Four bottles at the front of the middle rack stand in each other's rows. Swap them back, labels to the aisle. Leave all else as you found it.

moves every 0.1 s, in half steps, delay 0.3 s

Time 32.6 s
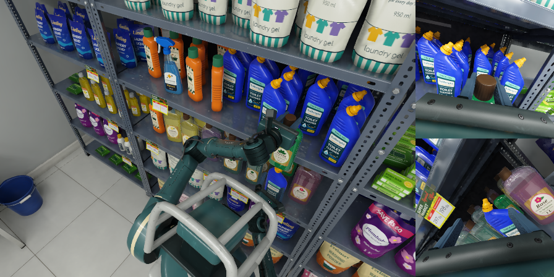C545 R574726419544494590575558467100e561759300 L571629410566505575575500434035e490670411

hold
R509500513500494498500
R519500528500490498500
R527500545500490498500
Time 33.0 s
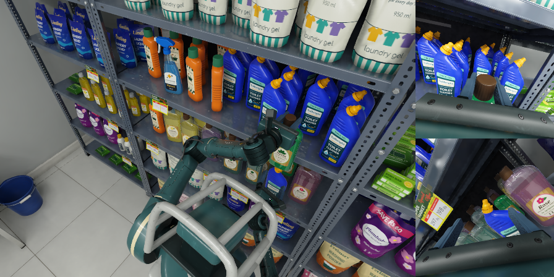C545 R574726419544494590575558467100e561759301 L571629410566505575575500434035e490670411

R528500555
R526500559500496500500
R522500557
R521500552
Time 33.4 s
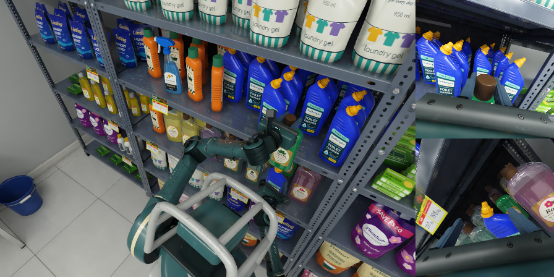C545 R580726428539493592577557472100e567756307 L571629410566505575575500434035e490670411

R519502548498500500485
R510506535
R502508520500500500500
R497506510
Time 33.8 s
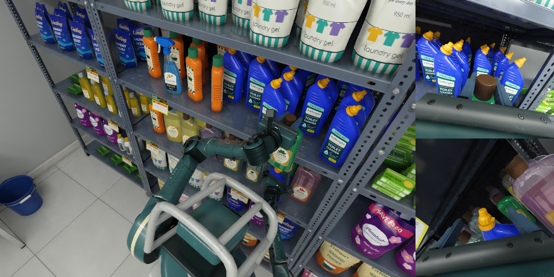C545 R585726439538494592578557472098e569751316 L571629410566505575575500434035e490670411

hold
hold
R500500498500500500460
R500500498500500500460
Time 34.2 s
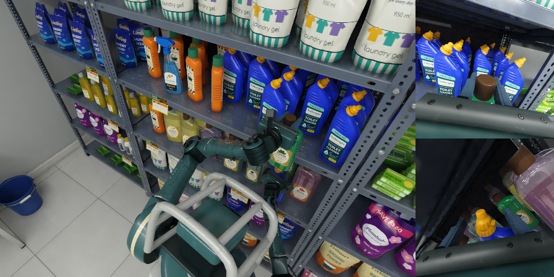C545 R585727442538494592578557472085e568750318 L571629410566505575575500434035e490670411

R500500498500500500460
R500500500500500500460
R500500500500500500460
R498500500500500500460
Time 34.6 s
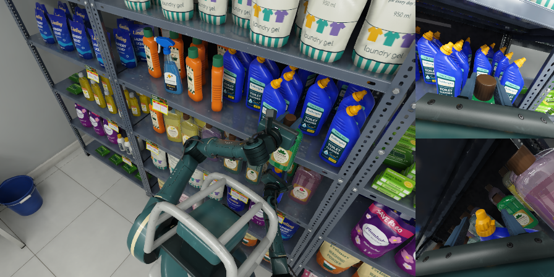C545 R585727442538494592577557472062e568750318 L571629410566505575575500434035e490670411

R498500500500500500460
R498500500500500500464
hold
hold
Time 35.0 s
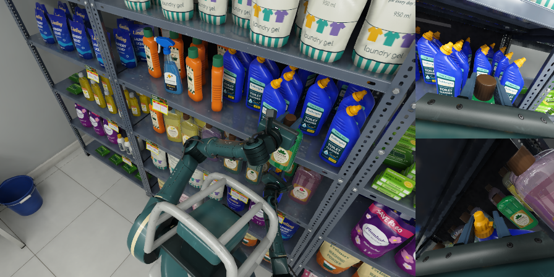C545 R585727442538493592578557472033e568750318 L571629410566505575575500434035e490670411

hold
hold
R500490500
R498480500
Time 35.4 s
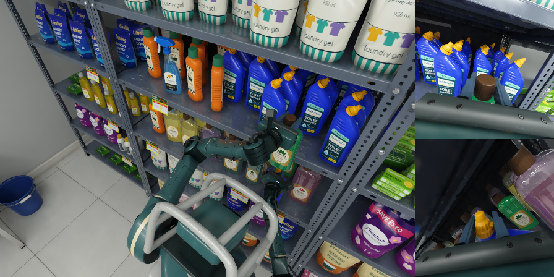C545 R585727442538493592578557472033e568750318 L571629410566505575575500434035e490670411

R497476494
R492474485
R487480472
R480486460
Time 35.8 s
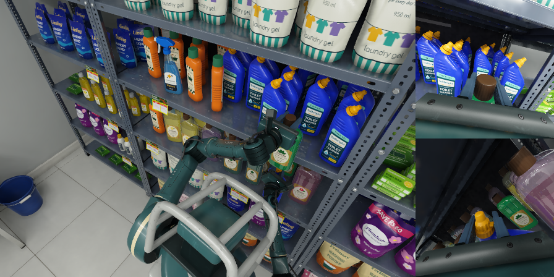C545 R585725442538494592577557472033e569750318 L571629411566505575575500434035e490670411

R472490445
R465494434
R458492423e478530443
R458492421
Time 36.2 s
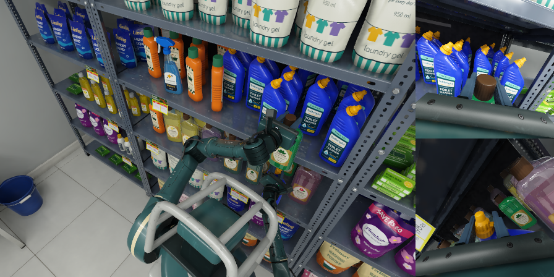C545 R581723434538494592577557472033e569753313 L571629410566505575575500434035e490670411

R461492430
R468494442
R474494457
R481494470
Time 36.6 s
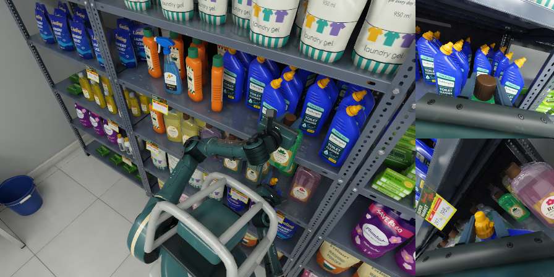C545 R572723419538494592577557472033e565758301 L571629410566505575575500434035e490670411

R492494485
hold
hold
hold
